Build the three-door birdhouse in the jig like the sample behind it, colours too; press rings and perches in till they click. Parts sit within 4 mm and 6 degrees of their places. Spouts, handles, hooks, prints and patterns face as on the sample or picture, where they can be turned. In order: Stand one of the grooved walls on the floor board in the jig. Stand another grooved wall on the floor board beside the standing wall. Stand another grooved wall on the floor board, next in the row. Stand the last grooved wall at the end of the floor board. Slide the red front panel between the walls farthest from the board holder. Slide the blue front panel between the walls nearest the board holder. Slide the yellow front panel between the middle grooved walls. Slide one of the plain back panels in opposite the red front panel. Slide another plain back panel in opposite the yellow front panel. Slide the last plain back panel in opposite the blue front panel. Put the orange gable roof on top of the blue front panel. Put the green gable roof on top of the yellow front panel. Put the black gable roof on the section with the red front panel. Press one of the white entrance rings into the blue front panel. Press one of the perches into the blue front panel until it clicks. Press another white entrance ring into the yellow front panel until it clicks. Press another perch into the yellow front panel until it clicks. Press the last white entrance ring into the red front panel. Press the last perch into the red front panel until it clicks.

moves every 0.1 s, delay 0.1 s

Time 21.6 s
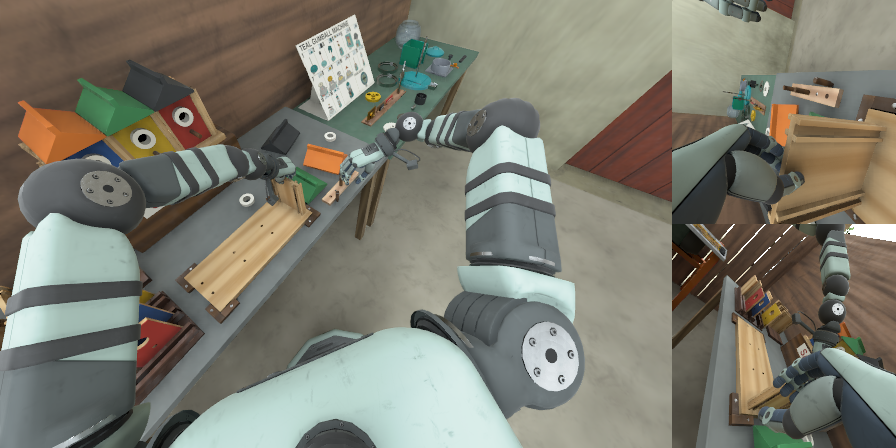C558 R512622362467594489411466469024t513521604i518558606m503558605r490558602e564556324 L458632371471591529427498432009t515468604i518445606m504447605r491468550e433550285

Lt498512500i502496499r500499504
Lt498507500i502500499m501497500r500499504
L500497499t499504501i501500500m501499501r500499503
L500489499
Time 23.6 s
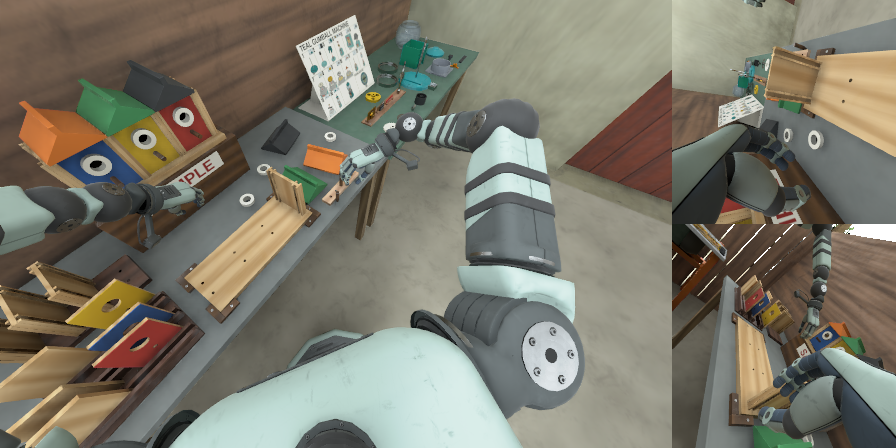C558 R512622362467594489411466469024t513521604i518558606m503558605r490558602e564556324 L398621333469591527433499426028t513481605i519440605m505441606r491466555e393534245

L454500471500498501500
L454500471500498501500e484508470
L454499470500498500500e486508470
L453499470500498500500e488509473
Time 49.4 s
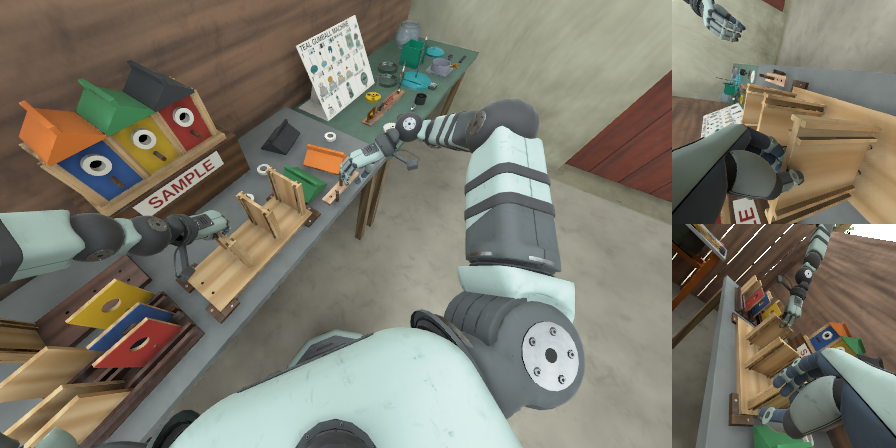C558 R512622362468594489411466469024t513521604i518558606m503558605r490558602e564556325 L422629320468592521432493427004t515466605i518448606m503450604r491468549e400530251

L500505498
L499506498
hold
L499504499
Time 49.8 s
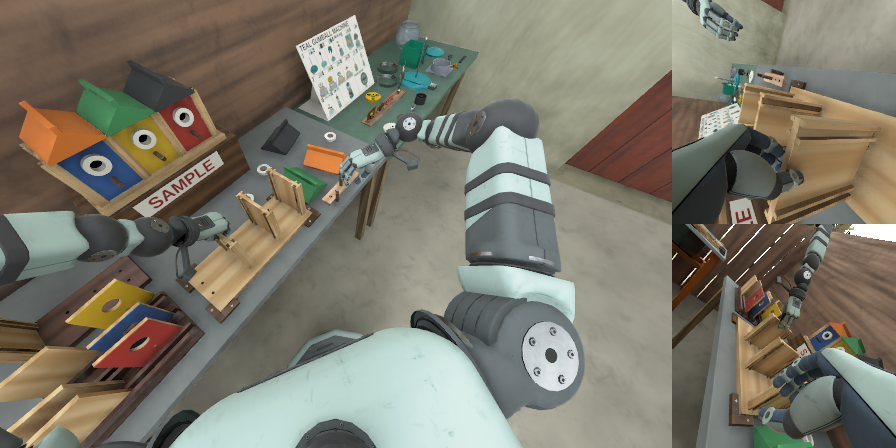C558 R512622362467594489411466469024t513521604i518558606m503558605r490558602e564556325 L422631320468592521432492427004t514466605i518448606m503450604r491468549e400530252

hold
hold
L500508498
L499514497
L498516496500501501500
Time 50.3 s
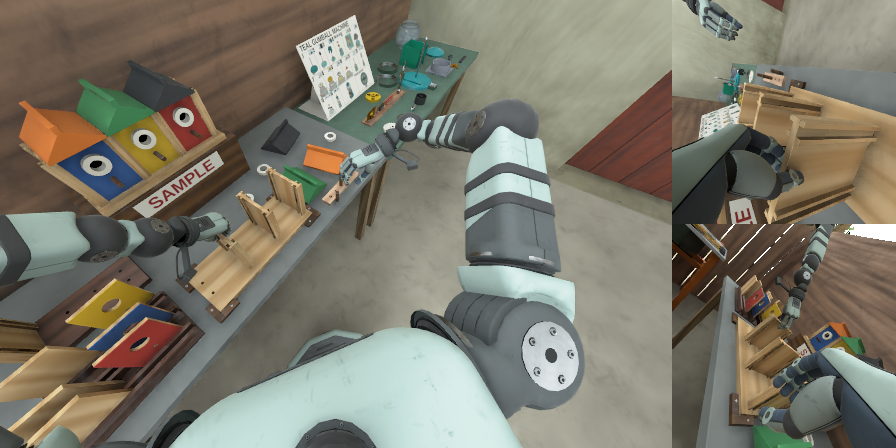C558 R512622362467594489411466469024t513521604i518558606m503558605r490558602e564556325 L422632320468592521432493427004t514466605i518448606m503450604r491468549e399532253

L498515496
L497514496
L497514496
Lt503478490
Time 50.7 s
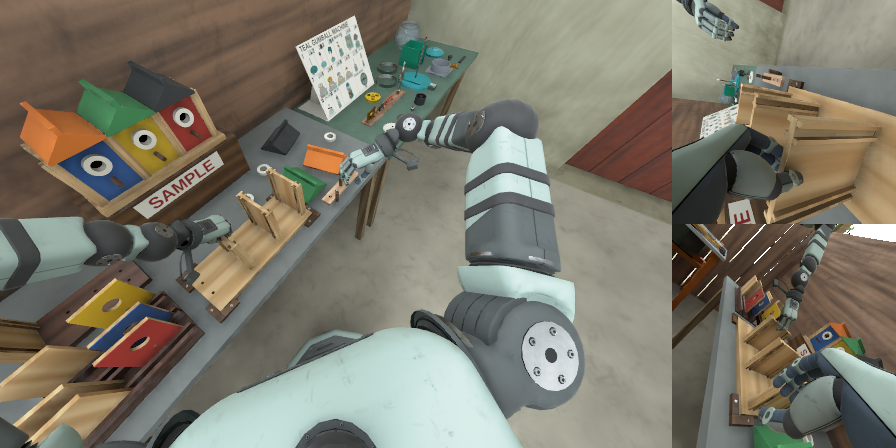C558 R512622362467594490411466469024t513521604i518558606m503558605r490558602e564557325 L422634321467592523431494428004t514466604i518448606m503450604r491468549e398533254

hold
hold
L497510496
L498506497499500500500
L499504498t502478490
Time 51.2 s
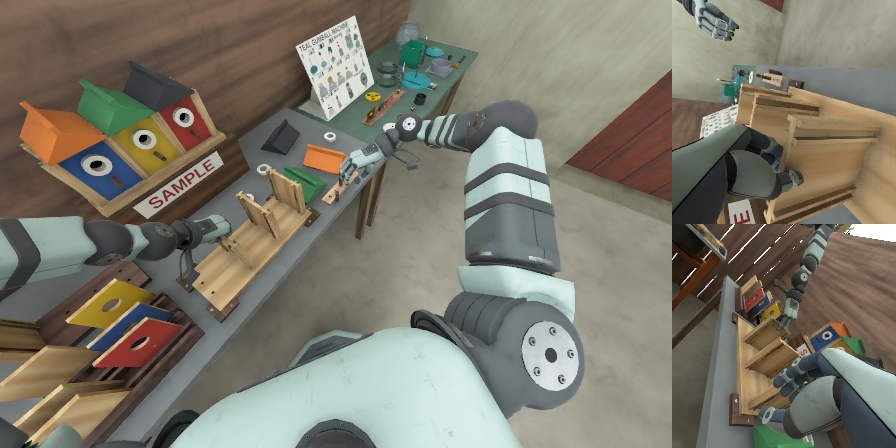C558 R512622362467594489411466469024t513521604i518558606m503558605r490558602e564556325 L422633320467592523431493428004t514466605i518448606m503450604r491468549e399532254

L500502498500500500500
L500501498
hold
hold
Lt501489496i500506499m500506498
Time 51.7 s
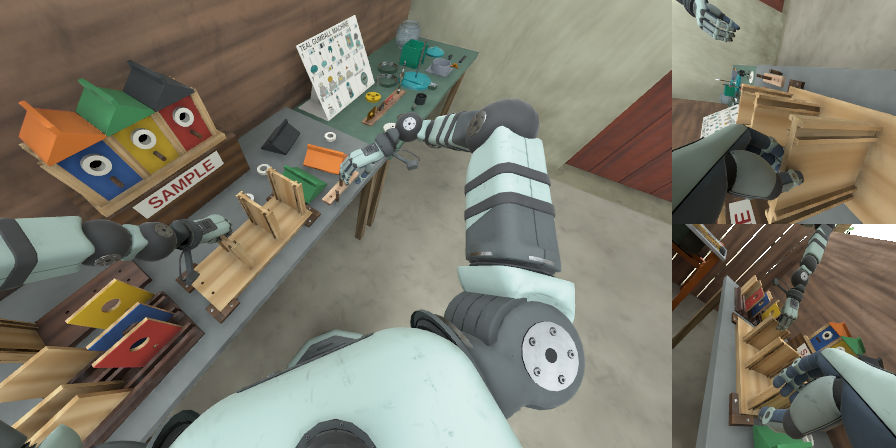C558 R512622362468594489411466469024t513521604i518558606m503558605r490558602e564556325 L423633320467592523431493428005t514467605i518447606m503450605r491468549e399532253

L500501499t499500500i500501500m500501500
Lt500501500i500499500m500499500
hold
Lt500500499i500499499m500499499
Lt500501500i500499500m500499500
L500500499t500505500i499495500m500495500
L500494499t499512500i500492500m501491501r500499503
L500485499t499510500i501495500m502492501r500499504
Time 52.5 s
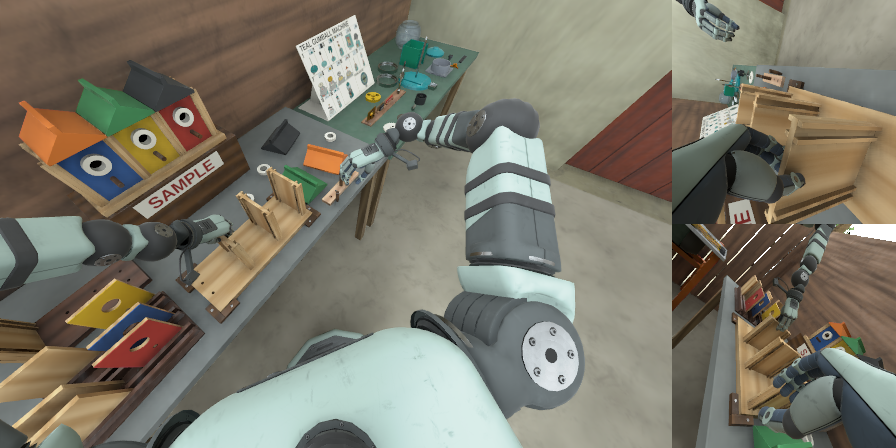C558 R512622362468594489411466469024t513521604i518558606m503558605r490558602e564556324 L423633320467592523431493428014t514471605i518443606m503445604r491468549e400531253

L500475499i502499500m502496501
L501469499i502502499m501500500r500499503
L501471499i501503500
L500479499m500502500r500499502
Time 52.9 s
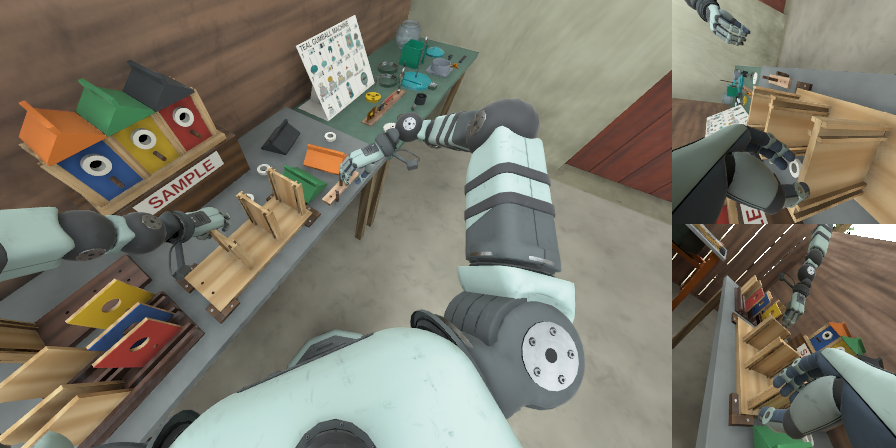C558 R512622362468594489411466469024t513521604i518558606m503558605r490558602e564556325 L423622320467592523431493428026t513479605i520441605m505440605r491467554e402524246

L500489499i500501500
hold
hold
hold
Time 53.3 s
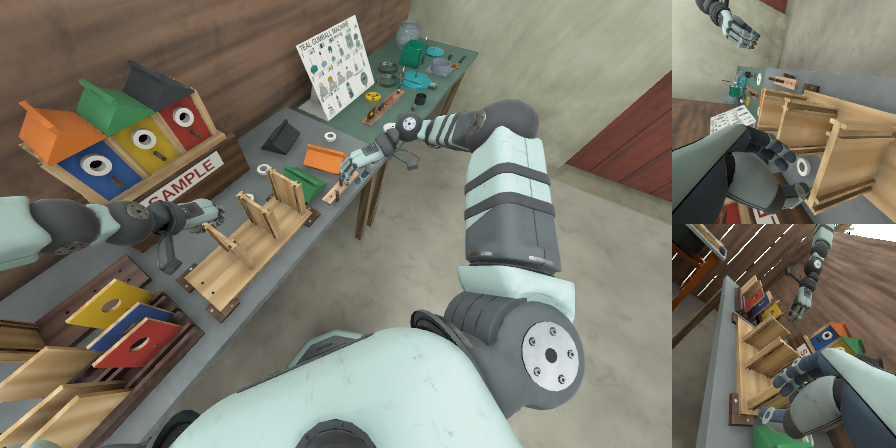C558 R512622362468594489411466469024t513521604i518558606m503558605r490558602e564556325 L423617320467592523431493428024t513479605i520442605m505442605r491466555e403522245

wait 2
B496507508
B489519522
B481531537
B478537543
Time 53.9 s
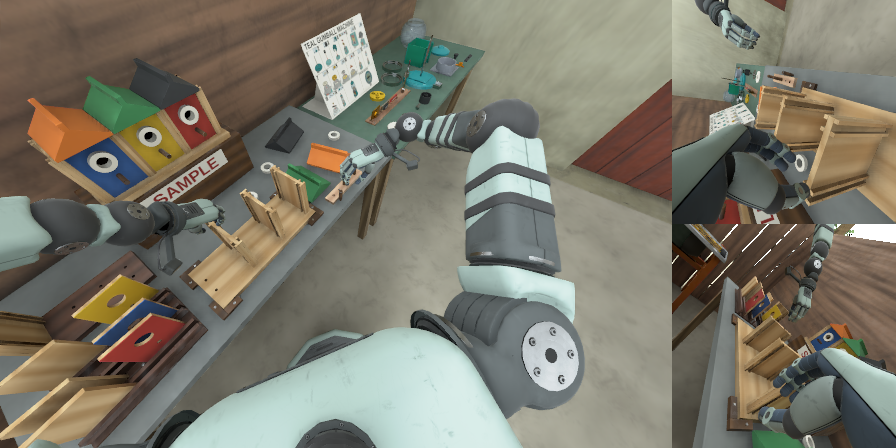C559 R512623361467594489411465469024t513521604i518558606m503558605r490558602e559556322 L422617319467592522431493428024t513479605i520442605m505442605r491466555e399522239

B479534540
B486523527
hold
hold
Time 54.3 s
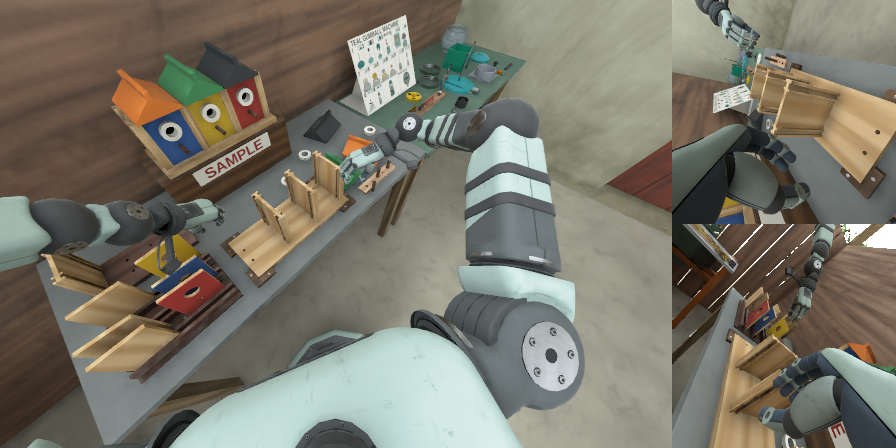C558 R513622363468594490411467469024t513521604i518558606m503558605r490558602e566556326 L423618320468592523431494428024t513479605i520442605m505442605r491466555e404523247

hold
hold
hold
hold
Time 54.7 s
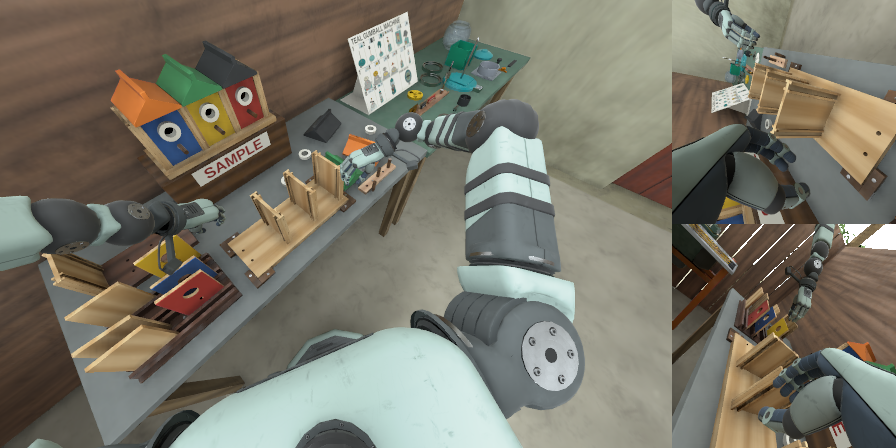C559 R512622362467594489411466469024t513521604i518558606m503558605r490558602e564556324 L423618320467592523431493428024t513479605i520442605m505442605r491466555e402522244

hold
hold
hold
hold
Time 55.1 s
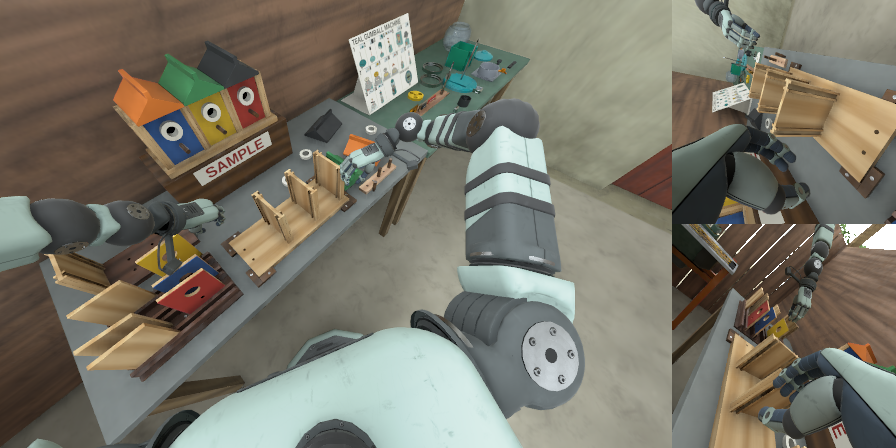C558 R512622362468594489411466469024t513521604i518558606m503558605r490558602e564556324 L423617320467592523431493428024t513479605i520442605m505442605r491466555e402522245

R508500501500501500500 L490501496t499501500i500499500
R517500505500502500500e516504496 L480501495t500502500i500498500m501499500
R528499509500503500500 L466501492501500500500
R536498511500504500500 L456501490t500501500m500499500
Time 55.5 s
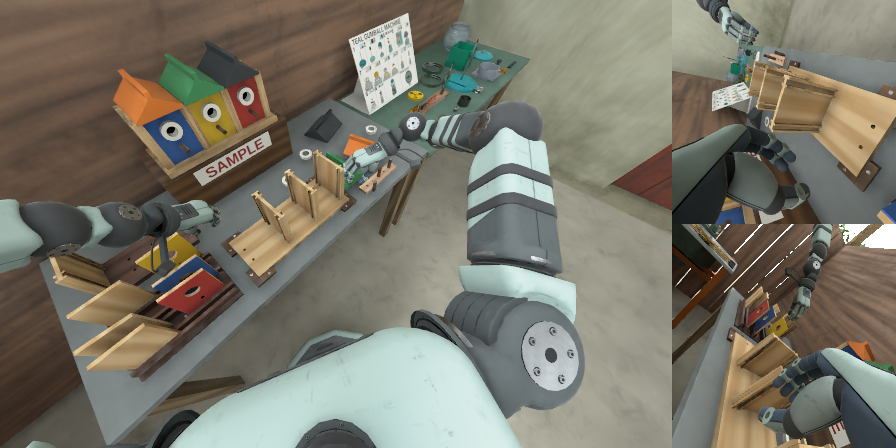C558 R517622364467594490411466471024t513521604i518558606m503558605r490558602e570558323 L417618319467592523431493428026t513480605i520441605m505441605r491466555e399524240

R543499513500505500500 L449502488501500499500
R546499515501505500500 L446502488501499499500
R545499515500504500500 L444502487502499500500
R539499513500504500500 L444502487
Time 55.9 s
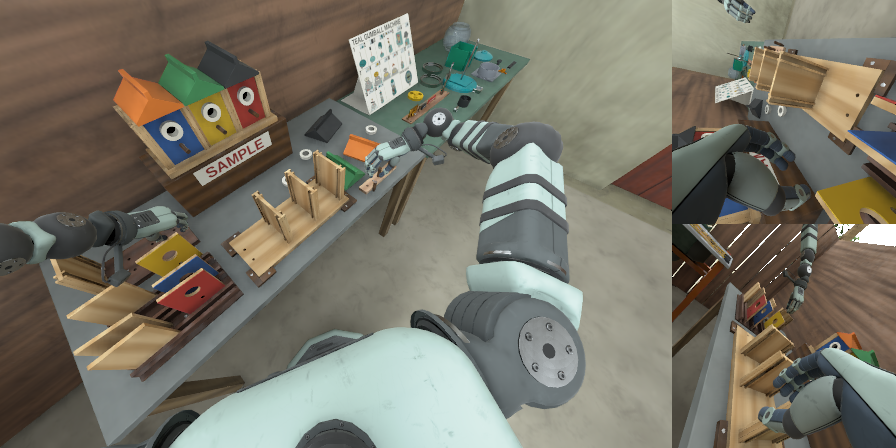C558 R535621370467594493409466477024t513521604i518558606m503558605r490558602e581568320 L396618314469592524431496428027t513481605i520441605m505441605r491466555e391529230

R529499508500503500500 L445502487501500500500e486516483
R518499505501502500500 L445502487501500500500
R508500502 L444503487
R502500500 L444503487501499500500
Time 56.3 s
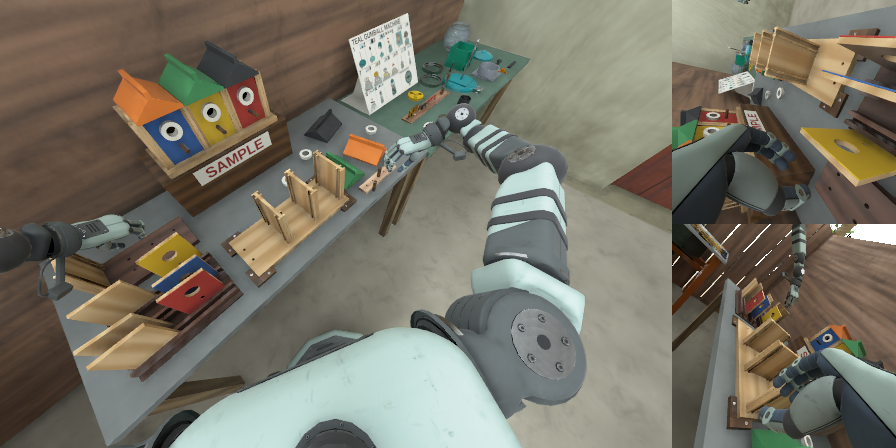C558 R546621374466594494408466480024t513521604i518558606m503558605r490558602e585572319 L372619309469591526431497428027t513481605i520441605m505441605r491466555e385535224

R500500500 L445502488
L445502488501500500500
L445502488502500500500
L446502488
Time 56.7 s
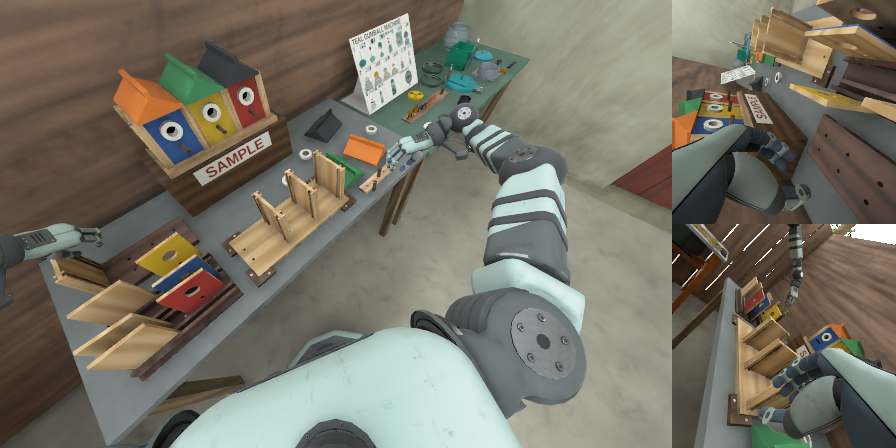C558 R546621374466594494408466480024t513521604i518558606m503558605r490558602e585572319 L349619304469591527431499427027t513481605i520441605m505441605r491466555e381544224

L449501488
L455502490501500500500
L469507493
L484511495501499500500
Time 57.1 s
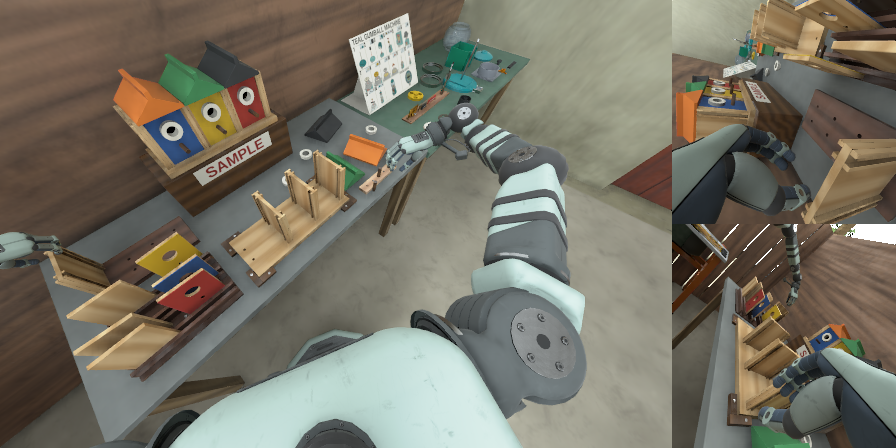C558 R546621374466594494408466480024t513521604i518558606m503558605r490558602e585572319 L328620300470591529431500427027t513481605i520441605m505441605r491466555e378557229

L495508498
hold
hold
hold
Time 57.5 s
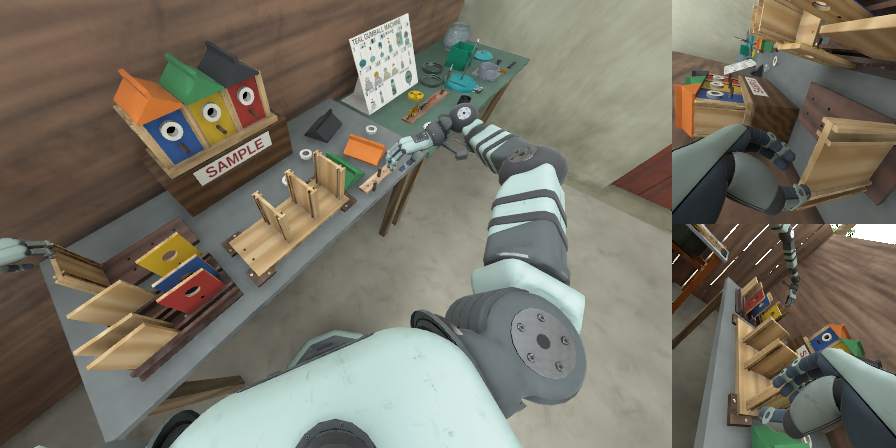C558 R546621374466594494408466480024t513521604i518558606m503558605r490558602e585572319 L326623299470591529432501427027t513481605i520441605m505441605r491466555e377559229

L500500499
hold
L501503499
L502509500500501501500
L502515500
L501519500500501500500
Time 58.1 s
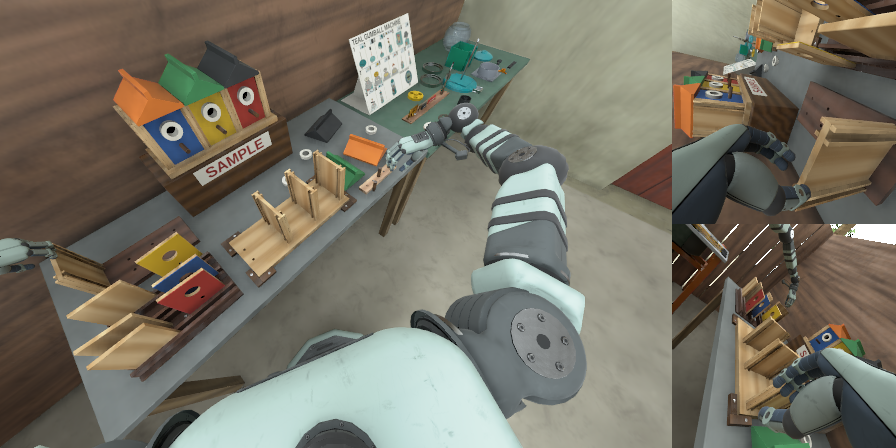C558 R546621374466594494408466480024t513521604i518558606m503558605r490558602e585572319 L326625299469591529431500427027t513481605i520441605m505441605r491466555e377561230

L500518499
L500515499
L501510499
hold
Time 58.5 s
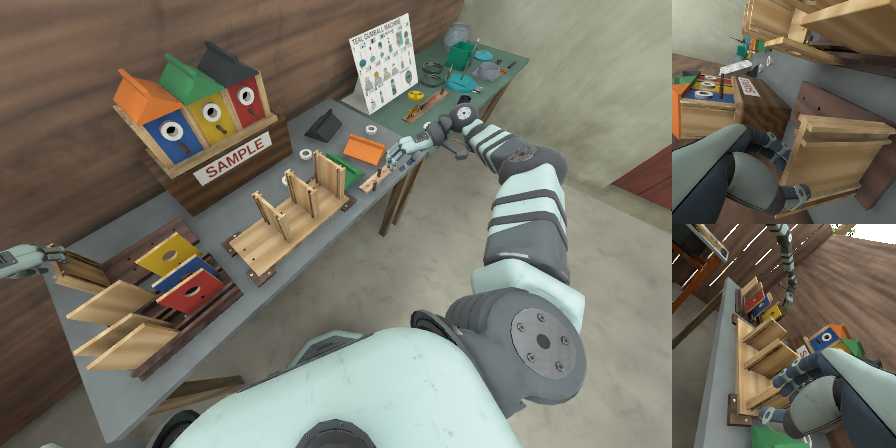C558 R546621374466594494408466480024t513521604i518558606m503558605r490558602e585572319 L326632299470591529431500428027t513481605i520441605m505441605r491466555e377565231

hold
hold
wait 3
L502500500
hold
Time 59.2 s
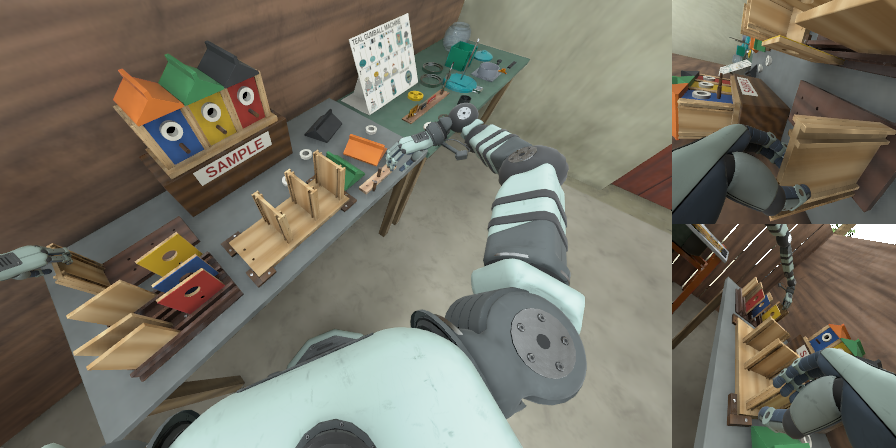C558 R546621374466594494408466480024t513521604i518558606m503558605r490558602e585572319 L326633299470591529431500428027t513481605i520441605m505441605r491466555e377565231

L501500499
hold
Lt500492500i498506500m498506500r500501495
Lt500483498i499507500m498509499
Lt501483498i499507500m499509499r500502496
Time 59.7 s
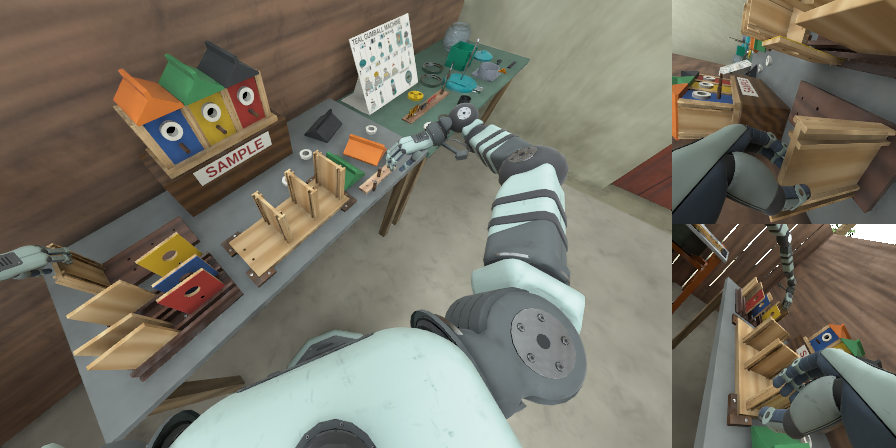C558 R546621374466594494408466480024t513521604i518558606m503558605r490558602e585572319 L327632299470591529431500428021t513477605i519443606m504444605r491467553e377565231

Lt501487497i499508498m500509497r500502498
Lt501490498i499509498m500509497
Lt502485495i499510497m501510496r500500499
Lt503479492i500510497
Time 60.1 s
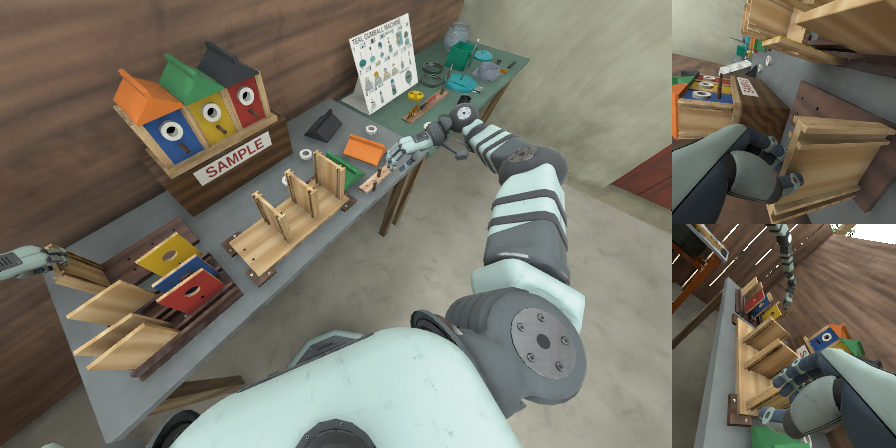C558 R546621374466594494408466480024t513521604i518558606m503558605r490558602e585572319 L327632299470591529431500428005t513468604i518449605m503450605r491469550e377565231

Lt503476490i500510496
hold
Lt502478490
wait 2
L501492499
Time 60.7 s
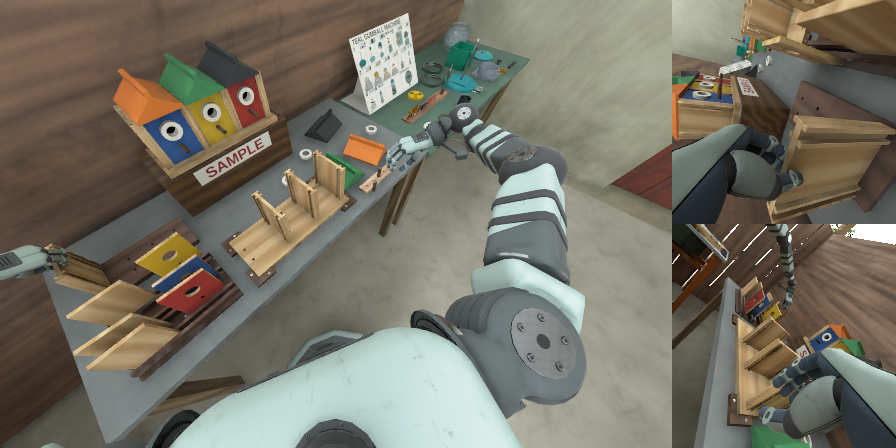C558 R546621374466594494408466480024t513521604i518558606m503558605r490558602e585572319 L327632299469591529431500428004t514466604i519449605m504449605r491468549e377565231

L501482500
L505469504
L510462508501500500500
L519460517502500500500
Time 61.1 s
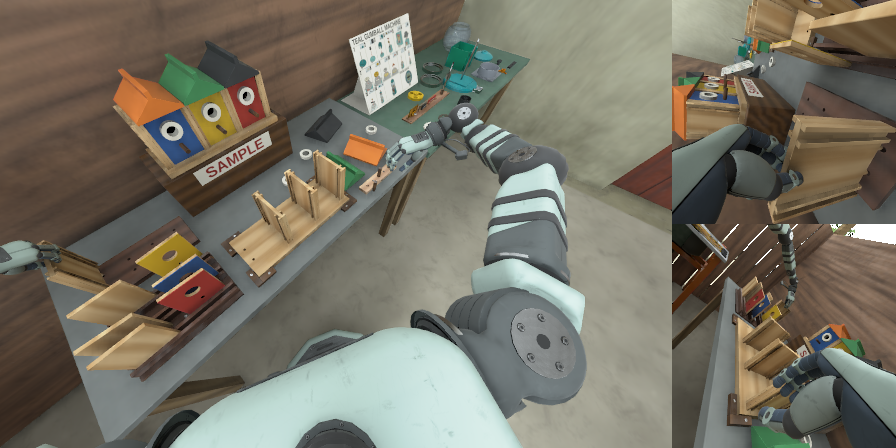C558 R546621374466594494408466480024t513521604i518558606m503558605r490558602e586572319 L328623301470591529431500428004t514466604i519449605m504449605r491468549e378557230

L526464524503501499500
L530467528503501499500
L531468529503501499500e508479503
L532467529503501499500
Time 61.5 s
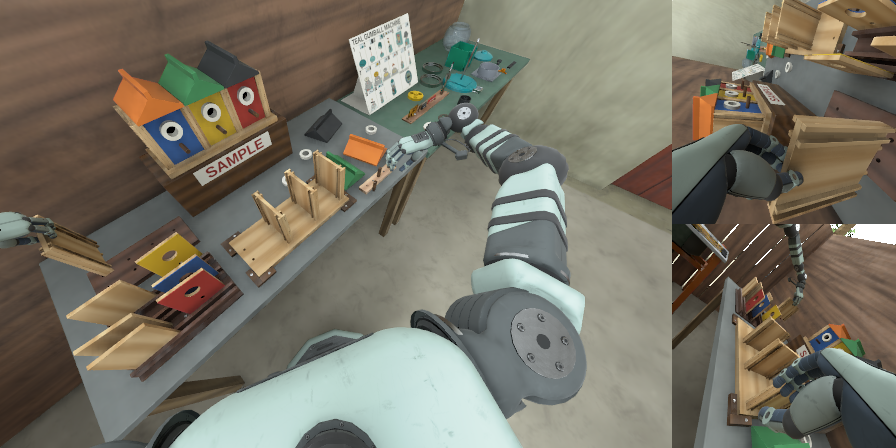C558 R546621374466594494408466480024t513521604i518558606m503558605r490558602e585572318 L338608311471590533430504429004t514466604i519449605m504449605r491468549e382546230

L533468527503500499500
L537470524503499499500
L540473522503499500500
L544476518503498500500
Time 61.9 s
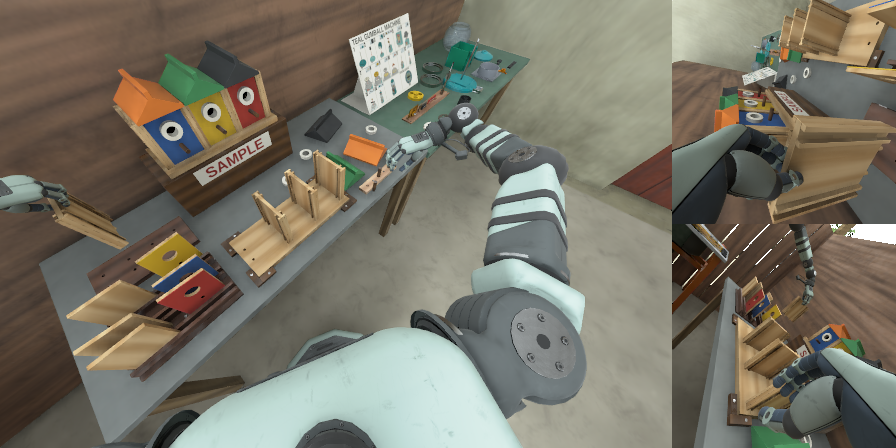C558 R546621374466594494408466480024t513521604i518558606m503558605r490558602e585572318 L353595323472589537431507428004t514466604i519449605m504449605r491468549e386536231

L548480515502496501500
L551484510501495501500e514478494
L552488507501495501500
L553494504501496502500
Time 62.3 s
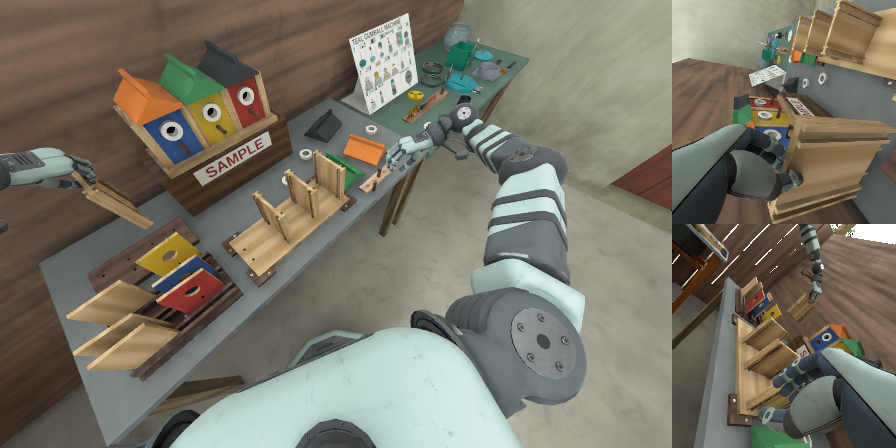C558 R546621374466594494408466480024t513521604i518558606m503558605r490558602e585572318 L373587329468587537435508425004t514466604i519449605m504449605r491468549e392527229

L553500502500497502500
L552509499499499501500
L550517496498502500500
L546525493497504500500
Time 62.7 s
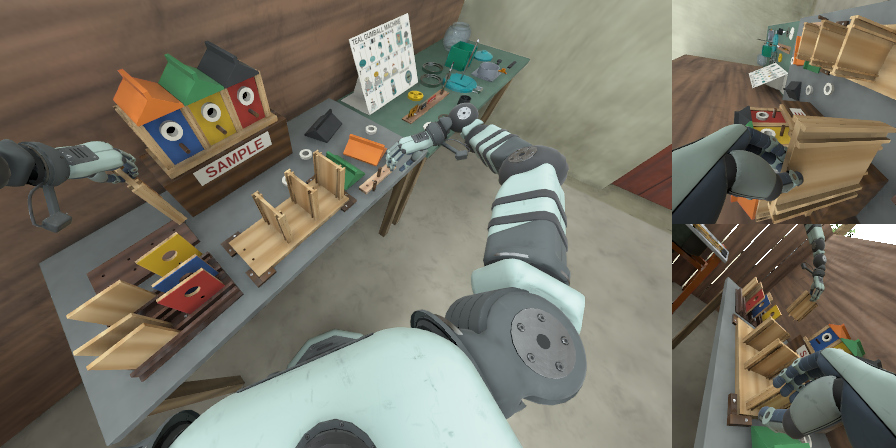C558 R546621374466594494408466480024t513521604i518558606m503558605r490558602e585572318 L395588330465587535437506423004t514466604i519449605m504449605r491468549e398521230

L542532490497505500500
L538536489497506499500e499505514
L537538489497508499500e497508517
L536539489497508499500e499509521
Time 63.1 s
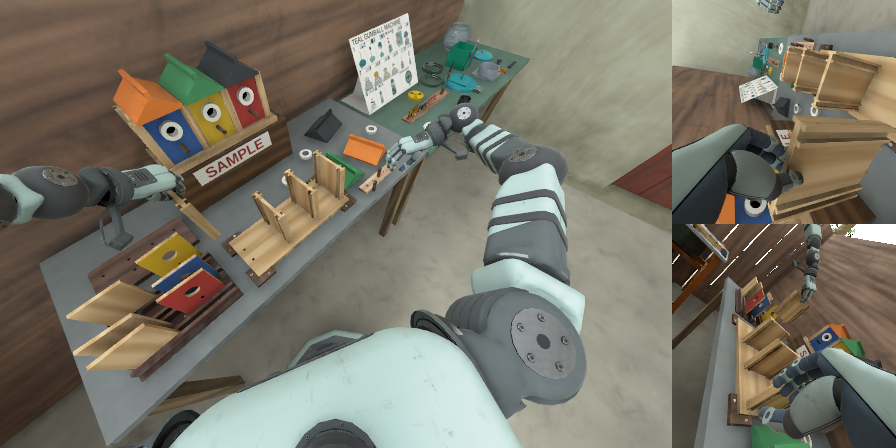C558 R546621374466594494408466480024t513521604i518558606m503558605r490558602e585572319 L412602326468588534431503427004t514466604i519449605m504449605r491468549e399522236

L535539488497507499500e501510524
L532536489497506500500e501511524
L527532491497506500500
L516526494
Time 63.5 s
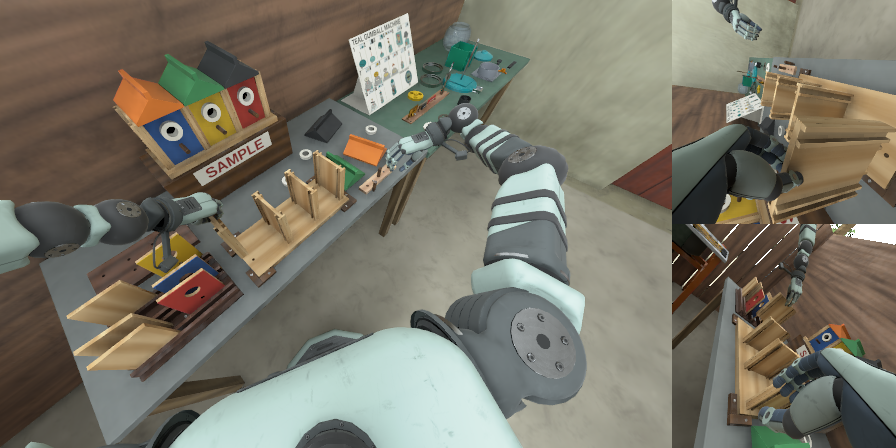C558 R546621374466594494408466480024t513521604i518558606m503558605r490558602e585572318 L427617322471590533424500435004t514466604i519449605m504449605r491468549e400526246

L506520497
L501511498
hold
hold
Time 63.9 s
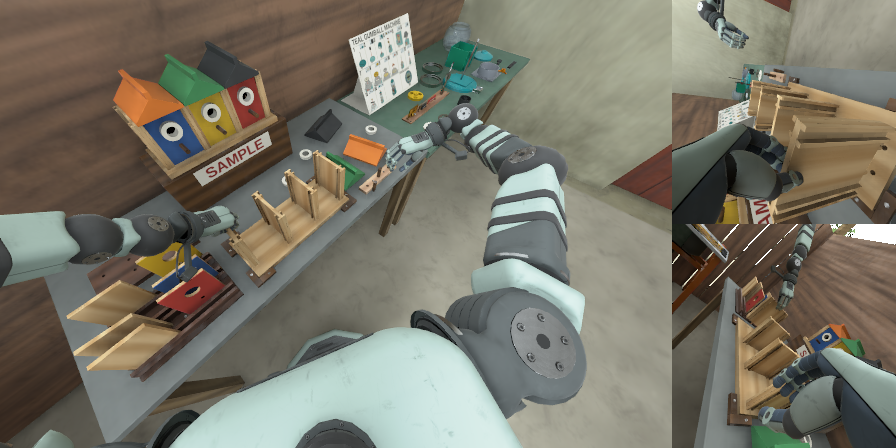C558 R546621374466594494408466480024t513521604i518558606m503558605r490558602e585572318 L430624321472590533423499436004t514466604i519449605m504449605r491468549e399529249

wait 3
L499500499
hold
L499501499
hold
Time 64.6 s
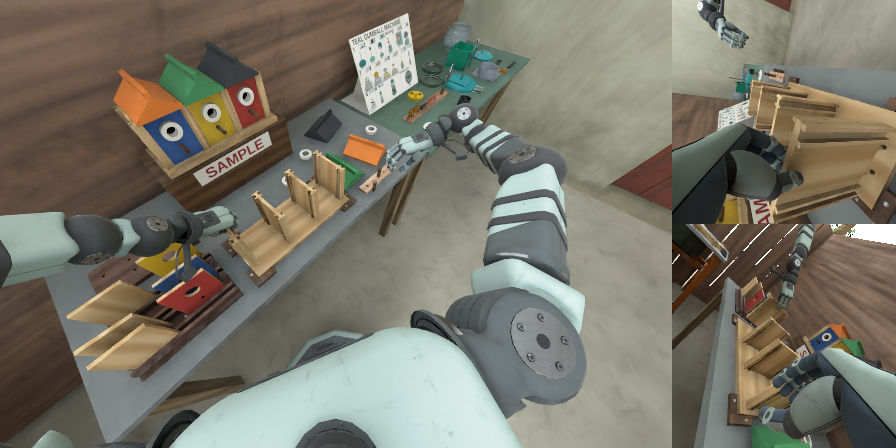C558 R546621374466594494408466480024t513521604i518558606m503558605r490558602e585572318 L429624321472590533423499436004t514466604i519449605m504449605r491468549e399529249

hold
L500504499500498500500
L500508499501495500500
L500510499501494500500
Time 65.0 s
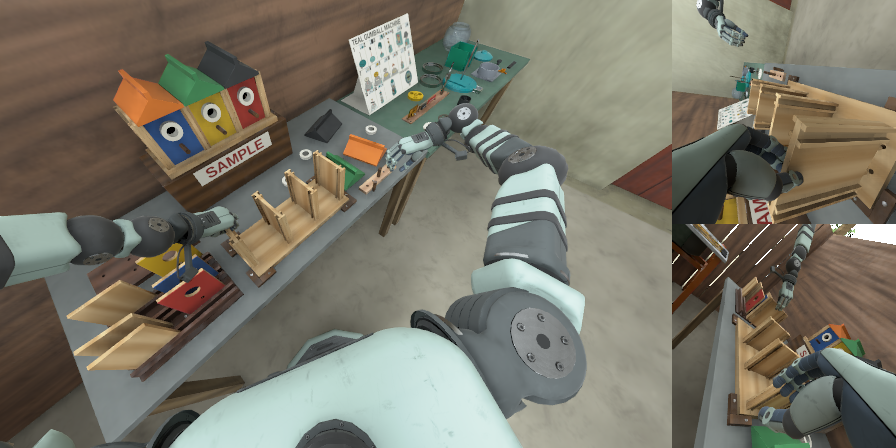C558 R546621374466594494408466480024t513521604i518558606m503558605r490558602e585572319 L429626321471590532425500434004t514466604i519449605m504449605r491468549e399530250

L500509499501495500500
L500505499501497500500
hold
L500501498
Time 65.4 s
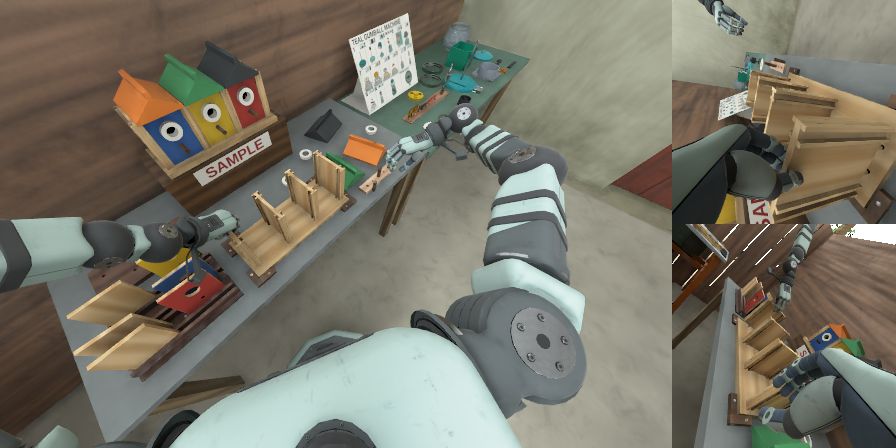C558 R546621374466594494408466480024t513521604i518558606m503558605r490558602e585572318 L429628321470590532429500430004t514466604i519449605m504449605r491468549e399531252

hold
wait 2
L500501499
L500502499
L500504500
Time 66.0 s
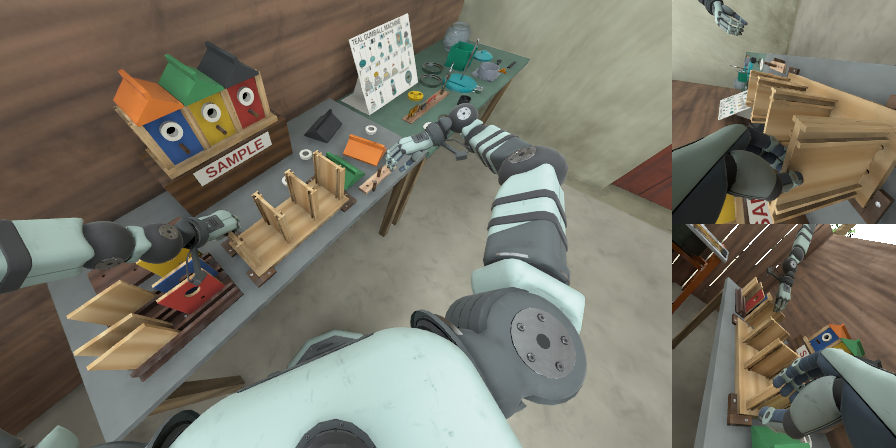C558 R546621374466594494408466480024t513521604i518558606m503558605r490558602e585572318 L429628321470590532428500430004t514466604i519449605m504449605r491468549e399531252

L500504499
L500504499
L500505499
L499506498
